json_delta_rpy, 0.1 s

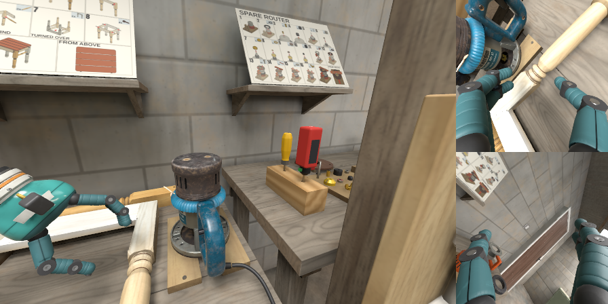R 461 -519 1157, 89 -20 41, -45 -47 76, 126, tips 0 -75 146, 12 74 147, -12 74 147. L 447 233 803, 24 -61 -76, -79 34 -52, 66, tips 0 45 146, 12 -38 147, -12 -37 147. Base. Head 1 16. Camera 199 2 1043, 96 2 -27, 2 -100 0

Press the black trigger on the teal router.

{"left": {"position": {"x": -4.1, "y": -7.5, "z": 0.0}, "rotation": {"roll": -4.6, "pitch": 2.2, "yaw": 3.7}, "grip": 0.50, "thumb": {"thumb_x": 0.0, "thumb_y": 8.1, "thumb_z": 0.0}, "index": {"index_x": 0.0, "index_y": -1.5, "index_z": 0.0}}}
